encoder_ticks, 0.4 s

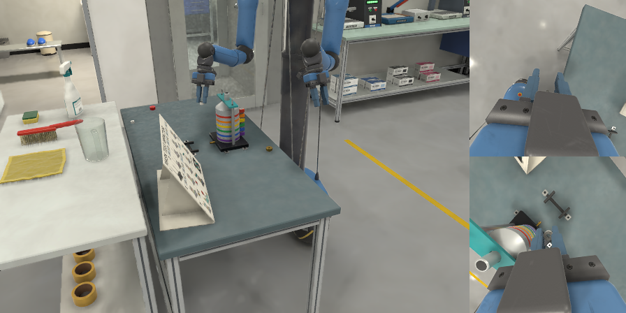R joints 12 1 111 7 -89 -18, 513 -279 209, 40 4 -91, 13 -99 1, 19. L joints -6 2 118 -21 -103 46, 486 255 254, 29 33 -90, 74 -67 -1, 34. Torso joints 807. Base. Camera 1976 510 822, -80 -35 -48, -39 92 -2
2184,2058,3311,2129,1034,1839,19,1983,2070,3388,1804,878,2566,34,807,0,0,2048

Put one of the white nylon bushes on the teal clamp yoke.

2023,2097,3372,2064,949,2004,17,1984,2069,3388,1804,878,2565,34,807,0,0,2048
